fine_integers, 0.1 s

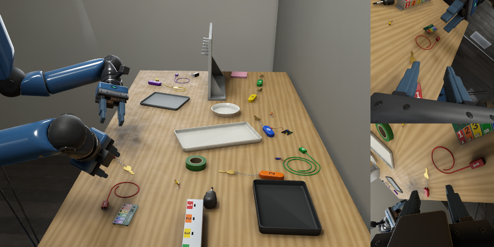R 509 -81 106, 13 69 -71, -43 -60 -67, 50. L 470 145 125, 17 -86 -48, -88 -35 31, 46. Base. Camera 765 -939 617, -6 91 -42, 100 6 -1
50935,-8133,10595,-22844,5921,627,4958,46969,14509,12454,19091,-10580,8389,4578,0,0,0

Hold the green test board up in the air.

51379,-8987,10525,-21305,9324,2332,4958,47130,12568,12726,17842,-11011,9029,4578,6,-11,-1
